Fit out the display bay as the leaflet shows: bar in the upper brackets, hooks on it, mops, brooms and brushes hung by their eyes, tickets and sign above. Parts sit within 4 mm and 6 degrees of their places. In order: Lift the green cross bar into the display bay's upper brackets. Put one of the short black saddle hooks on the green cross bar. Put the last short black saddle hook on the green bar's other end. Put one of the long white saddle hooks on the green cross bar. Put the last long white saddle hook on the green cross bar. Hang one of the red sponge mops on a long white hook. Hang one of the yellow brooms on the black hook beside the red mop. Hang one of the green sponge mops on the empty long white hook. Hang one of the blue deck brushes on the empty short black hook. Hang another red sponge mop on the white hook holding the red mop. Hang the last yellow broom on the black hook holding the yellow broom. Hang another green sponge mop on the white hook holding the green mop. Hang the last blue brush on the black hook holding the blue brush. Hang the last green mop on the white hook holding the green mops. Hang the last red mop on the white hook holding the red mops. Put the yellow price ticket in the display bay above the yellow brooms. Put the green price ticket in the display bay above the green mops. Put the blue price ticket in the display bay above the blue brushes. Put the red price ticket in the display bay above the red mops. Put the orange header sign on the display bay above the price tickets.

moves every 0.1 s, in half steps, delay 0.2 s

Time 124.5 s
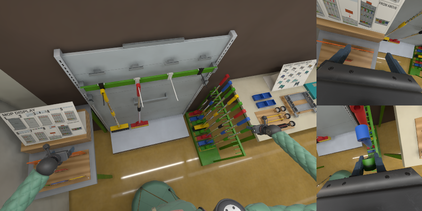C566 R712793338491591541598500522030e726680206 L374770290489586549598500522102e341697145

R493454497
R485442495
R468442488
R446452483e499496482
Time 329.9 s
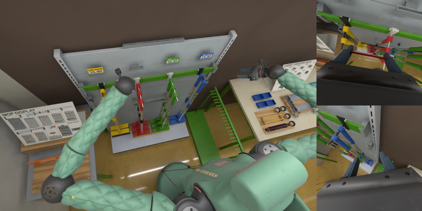C566 R670725418443570543560500580060e785683298 L471706372483588544597508522089e416689248

L551464587501500503500
L538472596e546478606
L518486600e548482598
L502494597502500501500
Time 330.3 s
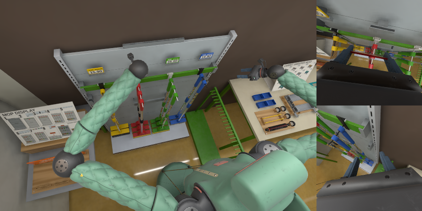C566 R671725418443570543560500580060e785682298 L484698390482588544597509522089e425684270

L492504577
L487504553502500501500
L489502526
L494500508
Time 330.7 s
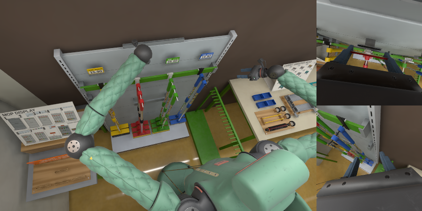C566 R670725418443570543560500580060e785681297 L486697408481588543597510522089e431683280

hold
hold
hold
hold
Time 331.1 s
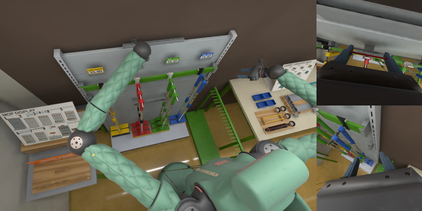C566 R670725417443570543560500580060e785681297 L485698412481588544597510522089e432684283

hold
hold
L496496494
L493496490
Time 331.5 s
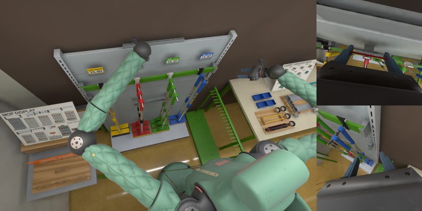C566 R671725418443570543560500580060e785681297 L485698412481588544597510522089e432684283

hold
L498498495
L499498497
hold
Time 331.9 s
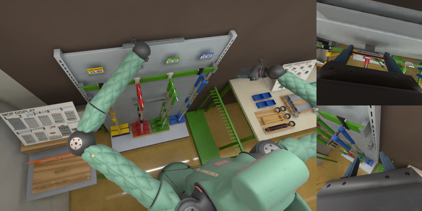C566 R670725418443570543560500580060e785681297 L484698412481588544597510522089e432684282

hold
hold
L499496497
L499502497
